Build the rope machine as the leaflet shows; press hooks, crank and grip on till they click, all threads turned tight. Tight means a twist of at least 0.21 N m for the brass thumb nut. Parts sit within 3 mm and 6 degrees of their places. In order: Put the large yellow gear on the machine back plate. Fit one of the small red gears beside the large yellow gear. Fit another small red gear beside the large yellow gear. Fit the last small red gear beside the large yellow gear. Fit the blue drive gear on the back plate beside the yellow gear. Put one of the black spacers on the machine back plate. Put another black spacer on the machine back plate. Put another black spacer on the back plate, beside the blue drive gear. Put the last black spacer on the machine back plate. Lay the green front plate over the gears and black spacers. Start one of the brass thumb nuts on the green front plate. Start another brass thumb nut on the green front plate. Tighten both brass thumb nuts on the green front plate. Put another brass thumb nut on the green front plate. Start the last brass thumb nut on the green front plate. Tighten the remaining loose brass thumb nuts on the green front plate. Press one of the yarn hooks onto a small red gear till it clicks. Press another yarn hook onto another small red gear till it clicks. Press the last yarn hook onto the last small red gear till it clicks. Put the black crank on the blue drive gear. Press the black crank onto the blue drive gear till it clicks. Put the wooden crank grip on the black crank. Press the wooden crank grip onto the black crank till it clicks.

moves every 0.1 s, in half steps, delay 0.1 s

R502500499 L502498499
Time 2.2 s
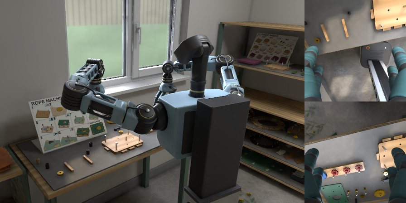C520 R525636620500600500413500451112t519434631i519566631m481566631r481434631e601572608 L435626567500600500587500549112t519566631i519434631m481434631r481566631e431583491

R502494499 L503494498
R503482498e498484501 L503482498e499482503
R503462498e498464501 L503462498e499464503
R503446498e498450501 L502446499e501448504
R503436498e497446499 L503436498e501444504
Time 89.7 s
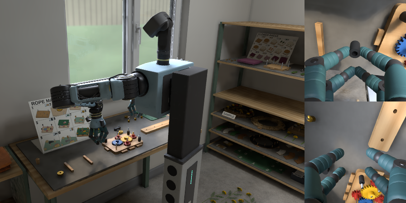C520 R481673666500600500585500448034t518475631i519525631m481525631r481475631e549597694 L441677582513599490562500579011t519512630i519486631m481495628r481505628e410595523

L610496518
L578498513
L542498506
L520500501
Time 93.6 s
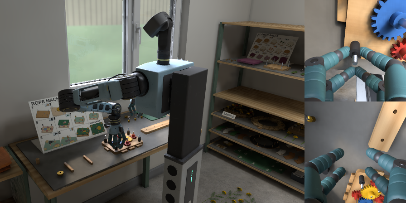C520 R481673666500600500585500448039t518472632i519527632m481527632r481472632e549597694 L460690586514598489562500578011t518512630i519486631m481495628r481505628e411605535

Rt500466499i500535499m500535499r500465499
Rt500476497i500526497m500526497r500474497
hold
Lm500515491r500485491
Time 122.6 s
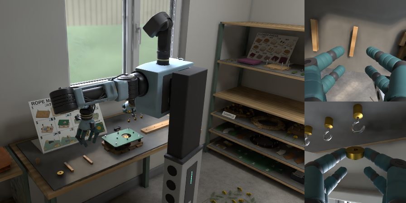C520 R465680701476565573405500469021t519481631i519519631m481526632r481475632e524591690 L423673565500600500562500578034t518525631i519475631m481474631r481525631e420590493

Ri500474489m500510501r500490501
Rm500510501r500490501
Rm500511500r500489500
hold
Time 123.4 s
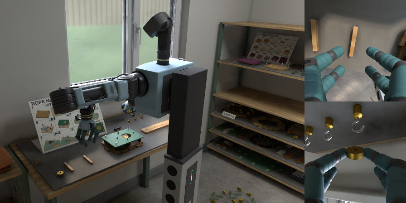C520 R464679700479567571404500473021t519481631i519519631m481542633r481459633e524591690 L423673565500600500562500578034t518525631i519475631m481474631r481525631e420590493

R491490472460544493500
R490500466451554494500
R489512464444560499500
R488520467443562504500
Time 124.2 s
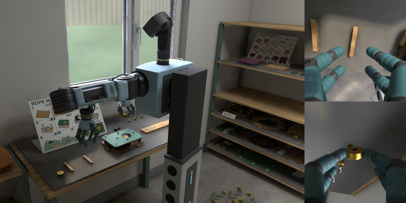C520 R460684689508598520408499540021t519481631i519519631m481542633r481458633e523596689 L423673565500600500562500578034t518525631i519475631m481474631r481525631e420590493

R476530489452562532500
R473532492454562535500
R471534495457562540500
R469532497464560543500
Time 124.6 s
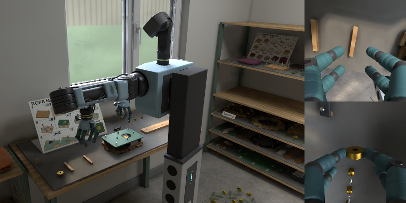C520 R454690686489599491431499572021t519481631i519519631m481542633r481458633e529602690 L423673565500600500562500578034t518525631i519475631m481474631r481525631e420590493

R468530499468556543500
R474524498478544536500
R482518498486530526500
R492510498494516516500
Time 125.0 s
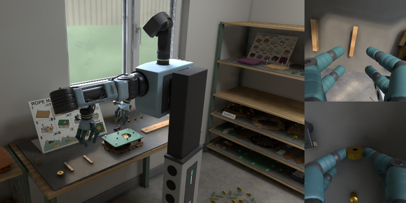C520 R448695686465592483455499589021t519481631i519519631m481542633r481458633e535607690 L423673565500600500562500578034t518525631i519475631m481474631r481525631e420590493

hold
R502500499499502503500
hold
hold
Rm500511499r500489499
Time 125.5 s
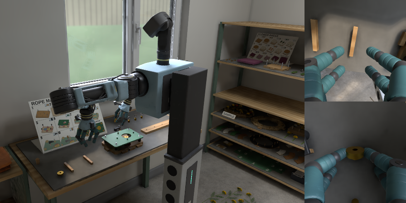C520 R448695686461591483457499590021t519481631i519519631m481542633r481458633e536608690 L423673565500600500562500578034t518525631i519475631m481474631r481525631e420590493

hold
Rm500511499r500489499
Rm500511498r500489498
Rm500511498r500489498
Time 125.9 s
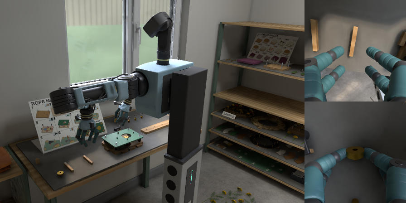C520 R448695686461591483457499590021t519481631i519519631m481554632r481446632e536608690 L423673565500600500562500578034t518525631i519475631m481474631r481525631e420590493

Rm500510497r500490497
Rm500510497r500490497
Rm500510496r500490496
Rm500510496r500490496
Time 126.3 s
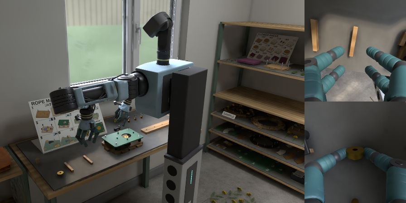C520 R448695686461591483457499590021t519481631i519519631m481566629r481435629e536608690 L423673565500600500562500578034t518525631i519475631m481474631r481525631e420590493

hold
hold
Rm500500501r500500501
Rm500506498r500494498
Rm500508496r500492496
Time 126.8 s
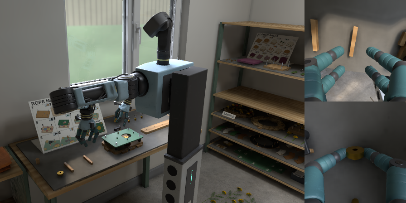C520 R448695686461591483457499590021t519481631i519519631m481573627r481428627e536608690 L423673565500600500562500578034t518525631i519475631m481474631r481525631e420590493

Rm500509495r500491495
Rm500508496r500492496
Rm500505497r500495497
Rm500505497r500496498
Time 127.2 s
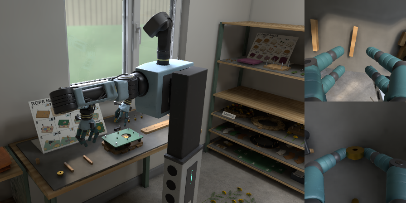C520 R448695686461591483457499590021t519481631i519519631m481582622r481418622e536608690 L423673565500600500562500578034t518525631i519475631m481474631r481525631e420590493

Rm500505497r500496497
hold
hold
Rm500504497r500498499
Rm500504497
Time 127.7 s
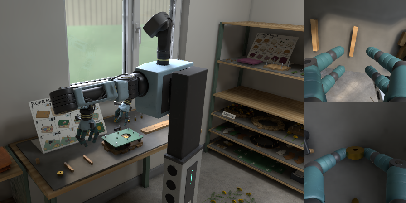C520 R448695686461591483457499590021t519481631i519519631m481590617r481413619e536608690 L423673565500600500562500578034t518525631i519475631m481474631r481525631e420590493

Rm500504497
Rr500498499
hold
Rr500497498
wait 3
R502500499498500501500
R502506499498500504500
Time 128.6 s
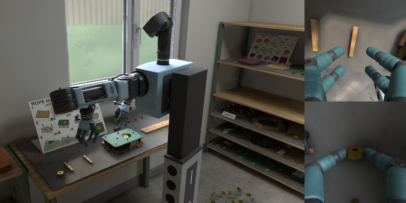C520 R448695686461591483457499590021t519481631i519519631m481592615r481410616e536608690 L423673565500600500562500578034t518525631i519475631m481474631r481525631e420590493

R502510499496500505500
R502512499496500505500
R503514501494500506500
R503512501
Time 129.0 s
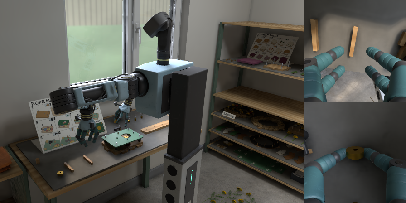C520 R448697686459589480457500590021t519481631i519519631m481592615r481410616e537610689 L423673565500600500562500578034t518525631i519475631m481474631r481525631e420590493

R502510499
hold
hold
hold
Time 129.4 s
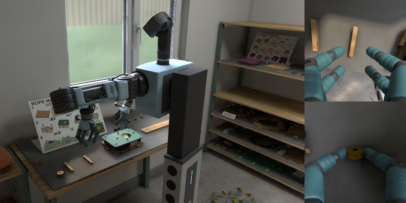C520 R448699686458588480457500590021t519481631i519519631m481592615r481410616e537611689 L423673565500600500562500578034t518525631i519475631m481474631r481525631e420590493

Rt500499499i500494498r500498499
Rt500490500i500506500
Rt500491499
Rt500491499
Rt500493500i500506500r500498498
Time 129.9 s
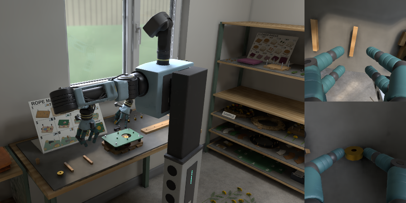C520 R448699686458588480457500590034t519473631i519523631m481592615r481408615e537611689 L423673565500600500562500578034t518525631i519475631m481474631r481525631e420590493

Rt500497501i500507500
Rt500500501i500505500r500498498
Rt500502500
hold
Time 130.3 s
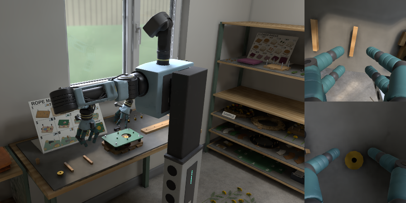C520 R448699686458588480457500590044t519469631i519529631m481592615r481406614e537611689 L423673565500600500562500578034t518525631i519475631m481474631r481525631e420590493

hold
R504492499506498491500t500501500m500462516r500540518
R507484500511496481500t500501500
R507480500514496474500
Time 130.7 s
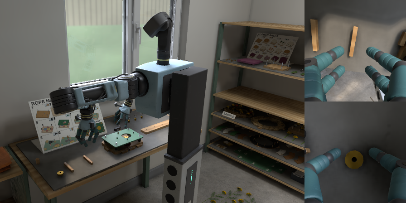C520 R448697686462591482456500590043t519470631i519529631m481571627r481428627e535610689 L423673565500600500562500578034t518525631i519475631m481474631r481525631e420590493

R508482502515496471500m500480504r500520504
R507480503516496473500m500485501r500515501
R506480501516496473500m500488500r500513500e456474495
R506482501515496471500m500488500r500512500
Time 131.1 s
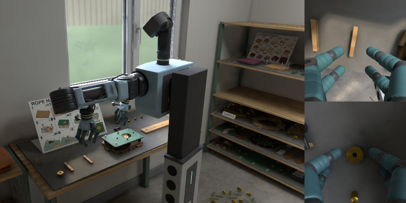C520 R449695687478597489454499589043t519471631i519529631m481549631r481450631e530605689 L423673565500600500562500578034t518525631i519475631m481474631r481525631e420590493

R503482501516496470500m500488500r500512500
R502484499516496470500m500488500r500512500
R502488499516496473500m500488500r500512500
R502492499t500502500i500497500m500499500r500502500
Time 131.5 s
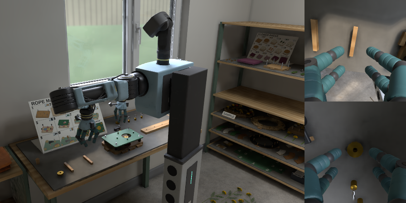C520 R450692687496600498452500588043t519471631i519529631m481535631r481464631e521602687 L423673565500600500562500578034t518525631i519475631m481474631r481525631e420590493

R502496499506498491500t500508499i500488498m500492499r500508499
Rt500501500i500499500m500498500r500502500
Rt500505499i500492498m500487498r500512498
Rt500496501i500506501m500498500r500503500
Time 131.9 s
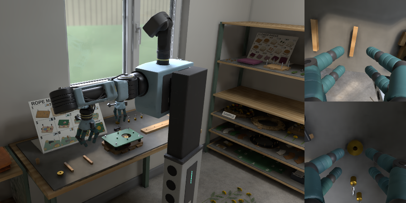C520 R450692687500600501451499587033t519475631i519524630m481530631r481470631e519602686 L423673565500600500562500578034t518525631i519475631m481474631r481525631e420590493

hold
R502506499498500501500r500498501
R503514501t500498500
R504522499
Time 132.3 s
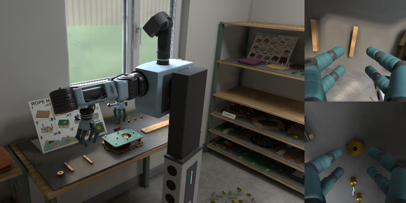C520 R450693687500600500451500587041t519471631i519528631m481529631r481471631e519603686 L423673565500600500562500578034t518525631i519475631m481474631r481525631e420590493

R504526499
R502522499
R502514499500500500500
R502506499
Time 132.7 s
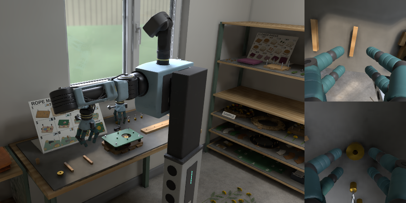C520 R450697687500600500451500587041t519471631i519529631m481529631r481471631e518605685 L423673565500600500562500578034t518525631i519475631m481474631r481525631e420590493

hold
hold
R503502501t500506500i500494500m500494500r500506500
Rt500512500i500488500m500488500r500512500
Rt500512500i500488500r500512500
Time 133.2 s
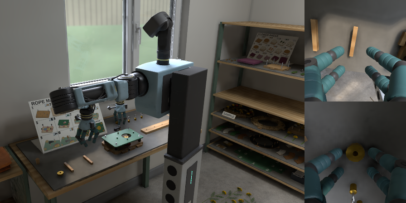C520 R450698687500600500451500587032t519476631i519524631m481525631r481475631e518605684 L423673565500600500562500578034t518525631i519475631m481474631r481525631e420590493

R502498499t500503500i500498500m500498500r500503500
R502496499t500505498i500491497m500493498r500507498
Rt500511495i500481492m500485494r500515493
R503494501t500516493i500473488m500476489r500524489
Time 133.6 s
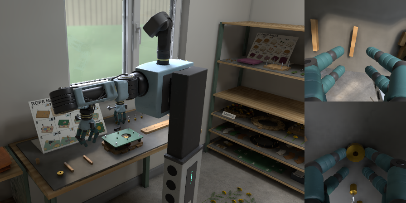C520 R450697687500600500451500587023t519481631i519520631m481515629r481485629e518605684 L423673565500600500562500578034t518525631i519475631m481474631r481525631e420590493

R502492499m500481491r500519491
R504480495500496500500t500517494i500473488r500512495
R507466488500488500500m500490495
R518440469500466500500
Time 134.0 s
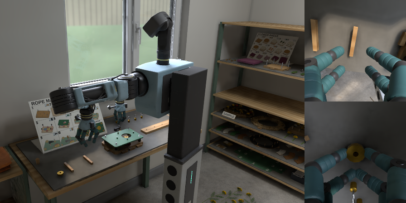C520 R450694686500600500449500586021t519482630i519520631m481506626r481495626e519604685 L423673565500600500562500578034t518525631i519475631m481474631r481525631e420590493

R527418446500440500500
R537404418500412500500
R544398399500392500500
R548400387499380498500
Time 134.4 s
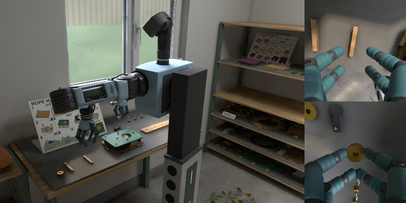C520 R455679674499600501416499554021t519482630i519520631m481506626r481495626e525595690 L423673565500600500562500578034t518525631i519475631m481474631r481525631e420590493

R549410382499376498500e510454508
R547444378501376497500e490466499
R545486379501380497500
R539534393499398496500
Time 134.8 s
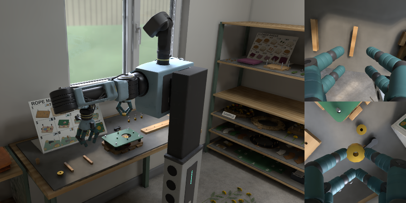C520 R463668653499600501402499482021t519482630i519520631m481506626r481495626e525589691 L423673565500600500562500578034t518525631i519475631m481474631r481525631e420591493

R532560414498420497500
R522562447497450499500
R513548472
R506526491498492501500
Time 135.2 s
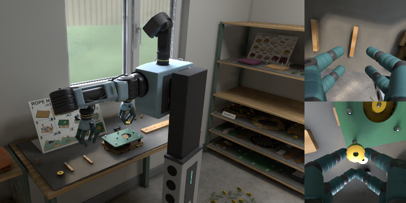C520 R467678642500600500415500448021t519482630i519520631m481506626r481495626e520593688 L423673565500600500562500578034t518525631i519475631m481474631r481525631e420591493

hold
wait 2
R503500501
R504502502
R506506501
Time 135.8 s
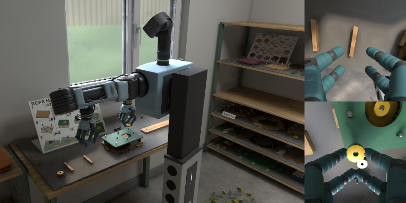C520 R467680641500600500415500447021t519482630i519520631m481506626r481495626e520594688 L423673565500600500562500578034t518525631i519475631m481474631r481525631e420591493

R506508501
R504508499
R503510501
R502510499
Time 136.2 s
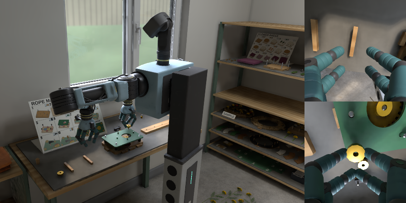C520 R468681642500600500415500447021t519482630i519520631m481506626r481495626e520595688 L423673565500600500562500578034t518525631i519475631m481474631r481525631e420591493

R502510499
R502508499
R503510501
R503508501
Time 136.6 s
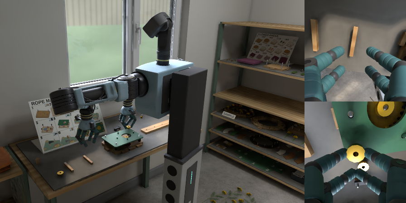C520 R467683641500600500415500447021t519482630i519520631m481506626r481495626e520596688 L423673565500600500562500578034t518525631i519475631m481474631r481525631e420591493

R503506501
hold
hold
L494488487t500504500i500496500m500497500r500504500
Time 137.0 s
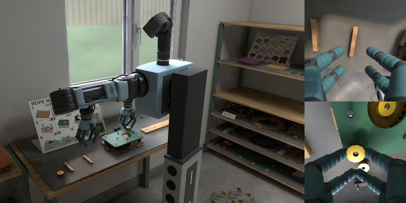C520 R467684641500600500415500447021t519482630i519520631m481506626r481495626e519596688 L423673565500600500562500578034t518525631i519475631m481474631r481525631e420591493

L484480468
L464492438m500497500
L449514412
L436546391
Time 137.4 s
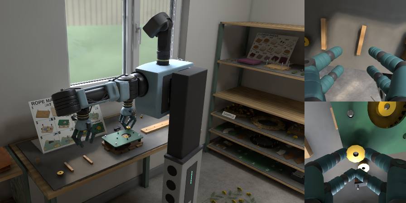C520 R467684641500600500415499447021t519482630i519520631m481506626r481495626e520596688 L417672556500600500562500578041t518529631i519471631m481472631r481529631e427590485

L432570382
L432584382
L436584389
L449568412
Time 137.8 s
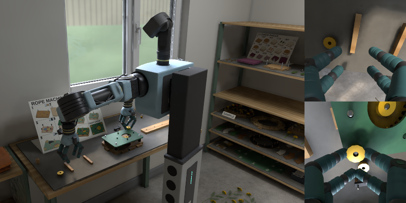C520 R467684641500600500415500447021t519482630i519520631m481506626r481495626e520596688 L404685536501600500562499578041t518529631i519471631m481471631r481529631e434590478

L464548438
L482526466
hold
hold
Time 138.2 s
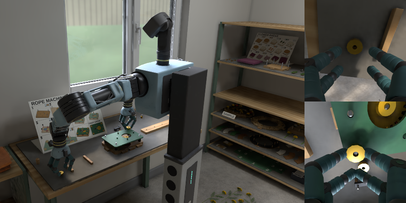C520 R467684641500600500415500447021t519482630i519520631m481506626r481495626e520596688 L399692527501600500562500578041t518529631i519471631m481471631r481529631e434590478

hold
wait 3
L502498503
hold
hold
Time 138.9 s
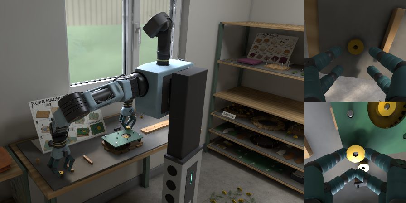C520 R467684641500600500415500447021t519482630i519520631m481506626r481495626e520596688 L399692528500600500562500578041t518529631i519471631m481471631r481529631e434590478

hold
L503504498
L503512498
L504520499
L504524499
